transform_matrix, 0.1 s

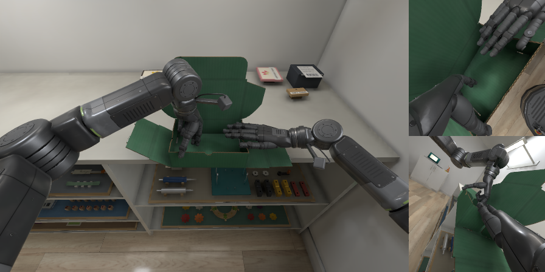R 530 -142 821, 9 52 -85, 24 82 53, 28, tips 54 105 74, 27 143 97, 5 151 106, -18 145 97, -38 124 84. L 516 45 864, -42 22 -88, -84 29 47, 96, tips 15 10 123, 24 -106 124, 6 -107 125, -10 -40 66, -21 -39 60. Base. Head 0 36. Camera 152 -2 1275, 71 0 -70, 0 -100 0
right matrix: -0.967 0.241 0.089 0.530 0.251 0.815 0.522 -0.142 0.053 0.527 -0.848 0.821; gripper: 0.028; thumb: 0.054 0.105 0.074; index: 0.027 0.143 0.097; middle: 0.005 0.151 0.106; ring: -0.018 0.145 0.097; little: -0.038 0.124 0.084
left matrix: -0.353 -0.836 -0.419 0.516 -0.934 0.287 0.215 0.045 -0.060 0.467 -0.882 0.864; gripper: 0.096; thumb: 0.015 0.010 0.123; index: 0.024 -0.106 0.124; middle: 0.006 -0.107 0.125; ring: -0.010 -0.040 0.066; little: -0.021 -0.039 0.060
base: 0.000 0.000 0.000
head: -0.001 0.630

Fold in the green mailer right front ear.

right matrix: -0.965 0.256 0.060 0.529 0.250 0.824 0.508 -0.141 0.081 0.505 -0.859 0.811; thumb: 0.055 0.104 0.075; middle: 0.004 0.154 0.102; little: -0.042 0.122 0.083
left matrix: -0.351 -0.820 -0.452 0.515 -0.934 0.276 0.225 0.048 -0.060 0.502 -0.863 0.854; thumb: 0.014 0.007 0.123; middle: 0.004 -0.123 0.122; little: -0.022 -0.040 0.059
head: 0.001 0.629
